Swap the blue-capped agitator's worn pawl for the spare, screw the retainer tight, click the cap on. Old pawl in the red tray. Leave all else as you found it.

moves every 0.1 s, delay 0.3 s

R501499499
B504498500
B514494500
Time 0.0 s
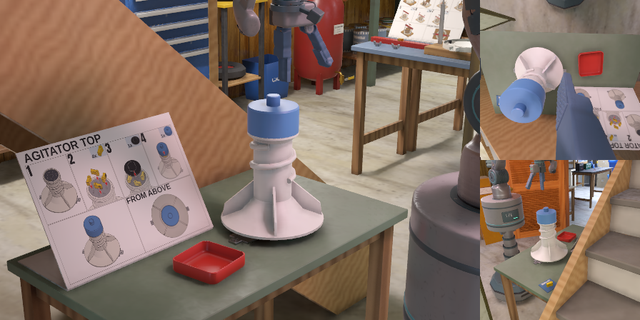C520 R526600637501600500414500449090e584491575

B529488500
B542483499
B552479499
B557477499
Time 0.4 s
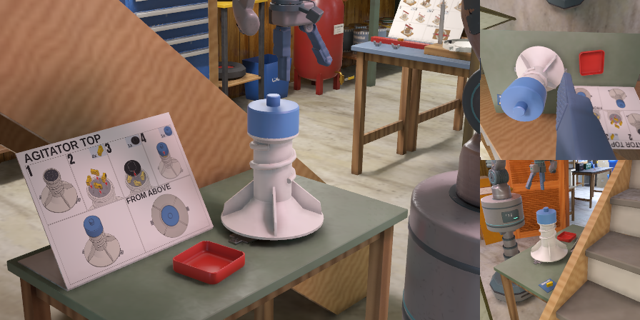C520 R526599640501600500414500449090e584491578

B557476499
B553478499
B545481499
B533486500
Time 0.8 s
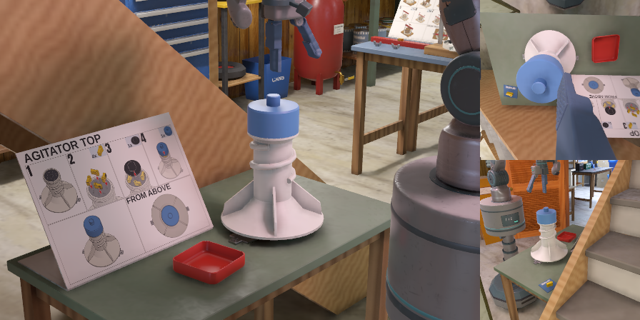C520 R522600664501600500414500449090e580491599

B519492500
hold
hold
hold
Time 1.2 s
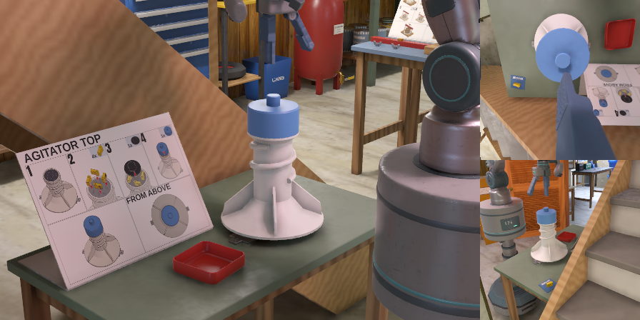C520 R520600682501600499414500449090e578491618

hold
hold
hold
hold
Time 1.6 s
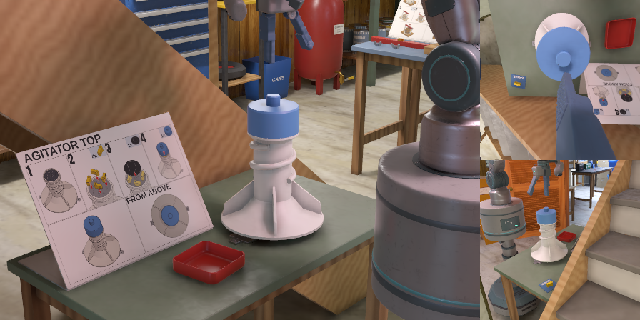C520 R520599682501600500414500449090e578491620

R500503498505498504466
R497508497510495509500
R496511495517492515500
R495512495522491519500
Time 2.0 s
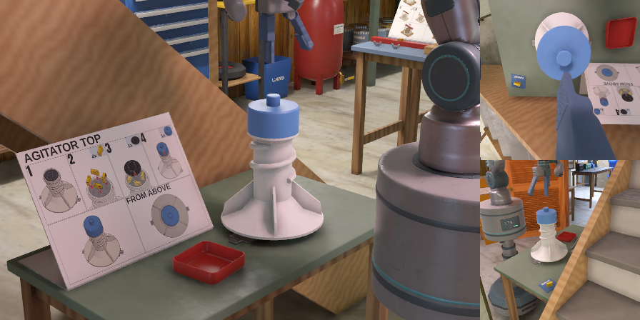C520 R520600682500600500414500449090e578491620

R494512495524490520500
R494511496524490520500
R495509496522492517500
R497508496519494514500
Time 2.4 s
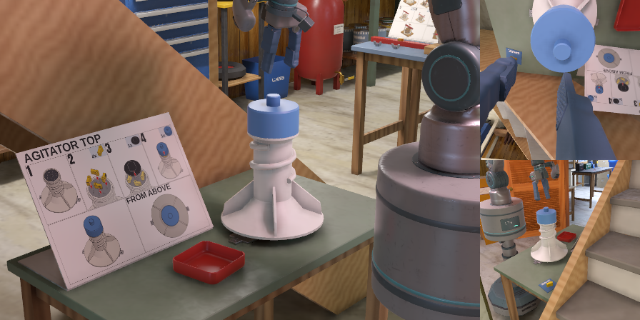C520 R518605680478595523421496439056e585487612

R497506496515495511500
R498505496510497508500
R499502498506498504500
hold
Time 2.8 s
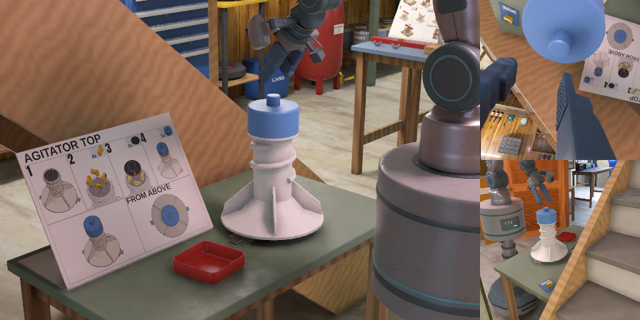C520 R516609679455578544429498430056e588486608

hold
hold
hold
hold
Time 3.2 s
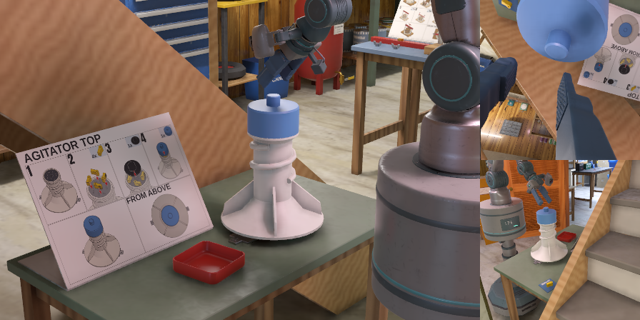C520 R515610678450572548431500428056e587486609

R501498499
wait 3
R502505499
R502512499500501500500
R502518499
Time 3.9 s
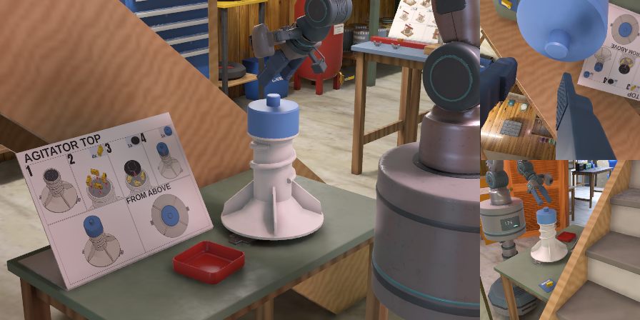C520 R515610678450572548431500428056e587486609

R501520499
R501517499
R501512499
R502506499
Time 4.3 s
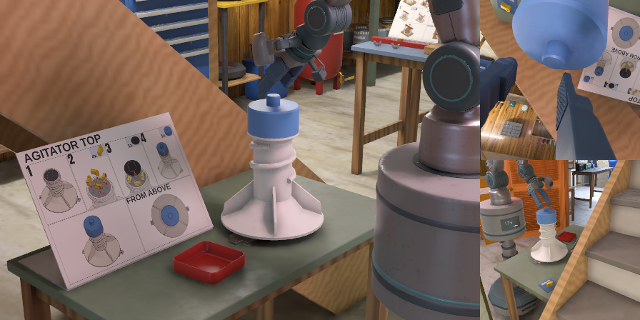C520 R515616678450572549430500429056e584487612

hold
hold
hold
R501498500500500500460
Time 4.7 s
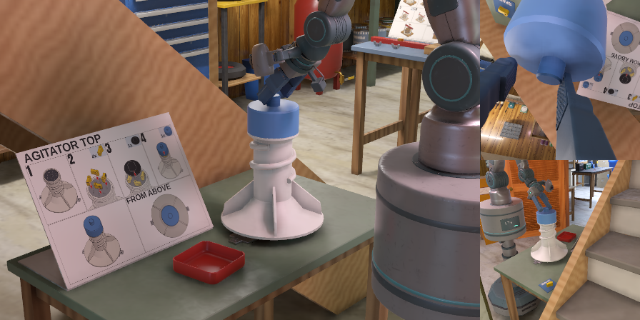C520 R515620678450572549430500429056e579490616

R501498500500500500460
R501498500500500500460
R501499500500500500460
hold
hold
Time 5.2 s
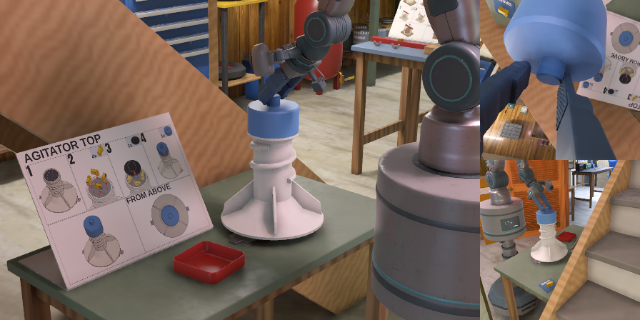C520 R515620678451572549430500429031e579490616

R501495499
R501487499
R501479499
R501471499
R502475498
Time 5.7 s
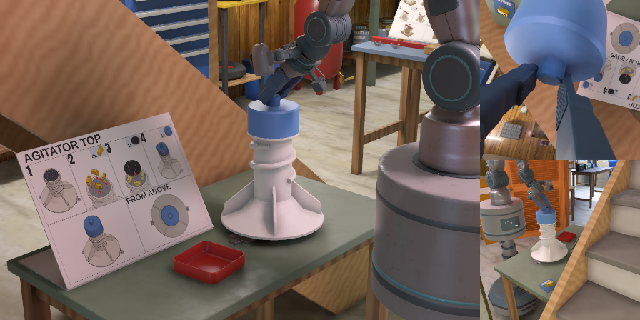C520 R515620678450572548430500429030e579490616

R501476500
R501471502
R502462503
R504456510500502500500
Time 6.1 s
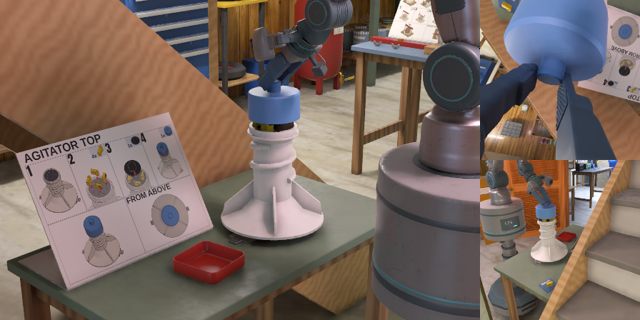C520 R516611678451572549430500429030e586486610

R508455520500505500500
R514467531500507500500
R522487540501509500500
R530511543501511500500
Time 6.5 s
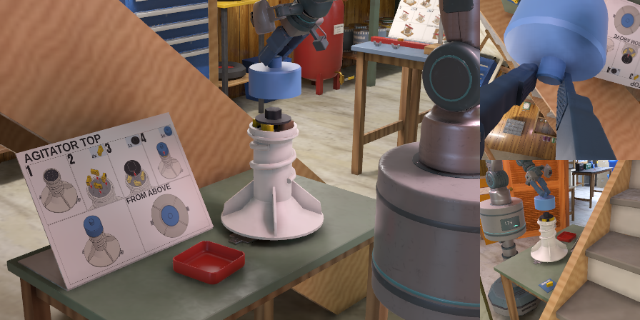C520 R516596681451572549429500430030e595484601

R537530541501512500500
R540543533501511500500
R542551525501510500500
R541555517500509500500
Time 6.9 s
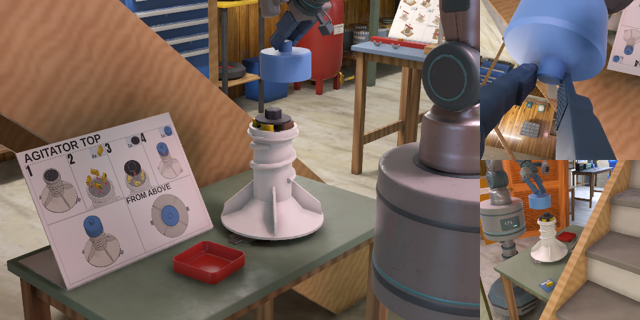C520 R524594696458572555420500440030e596484603

R539558510500508500500
R537559505500508499500
R535559501501508499500
R534559497500507499500
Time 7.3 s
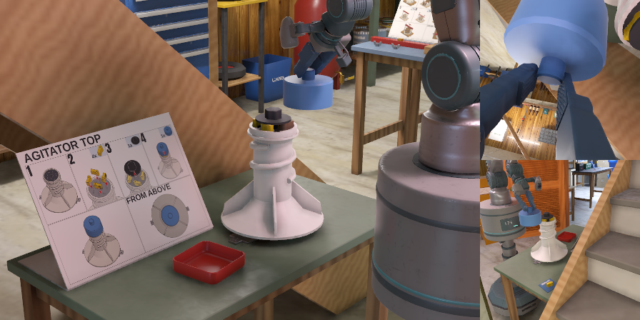C520 R540614706465572560413499450030e589488619

R532560494500506500500
R530561493500506500500
R528562491500506500500
R524560491500505499500
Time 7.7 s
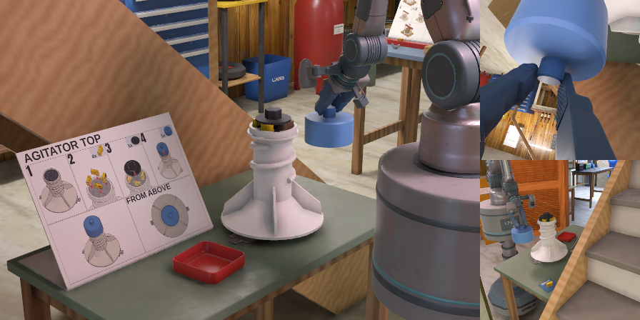C520 R553638707471572563409500459030e583498640

R519556491500504499500
R514549493
R509541494500501500500
R504531496500501500500
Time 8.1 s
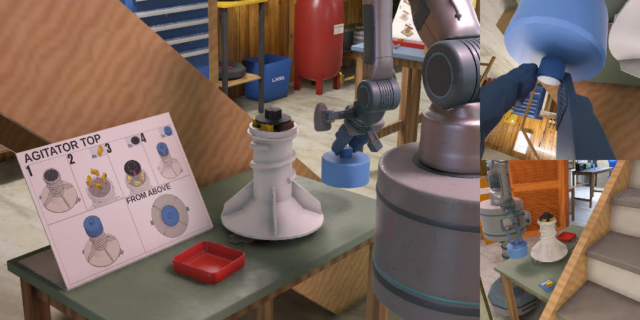C520 R564664704476572565406500466030e578519664

R501521497
R500511499
R500504499
hold
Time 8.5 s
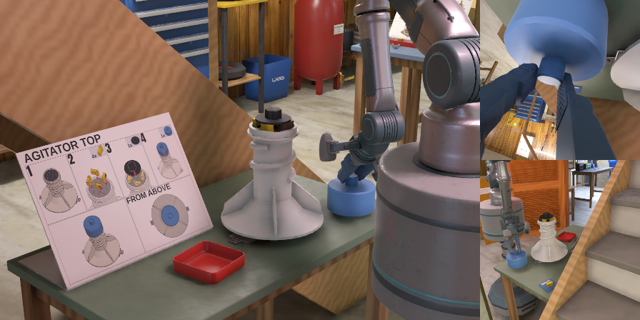C520 R567680703477572566405500468030e576539677

hold
R500499500500500500500
hold
hold
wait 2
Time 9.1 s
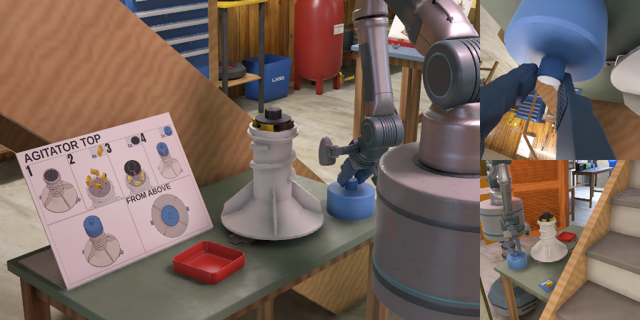C520 R567681703477572566405500468030e575542678

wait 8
R500499499500500500520
hold
hold
hold
hold
hold
R500499499
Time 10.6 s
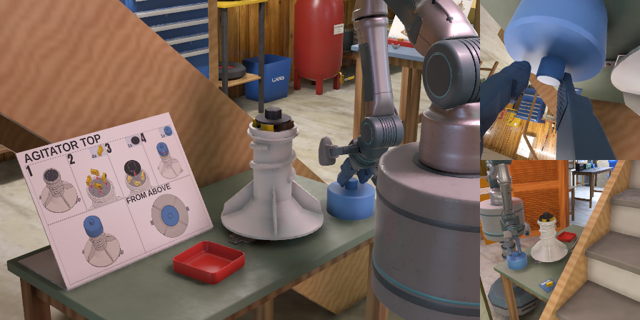C520 R567681703477572566405500468050e575542678

R498501498
R497499497
R497490497
R499481498499501501500
R500475499497504503500
R500470499494509507500
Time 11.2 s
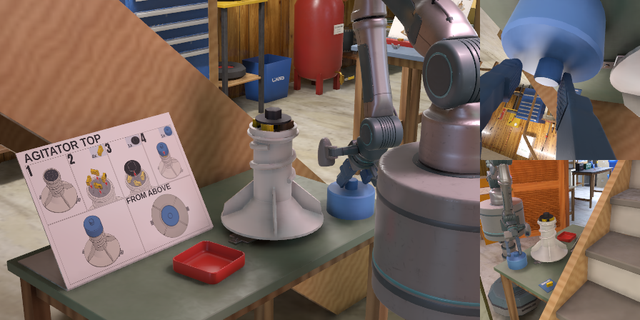C520 R566682703478572566405500468050e575543678

R498463498489516513500
R497459496485523517500
R495458495483528519500
R493459494482530519500
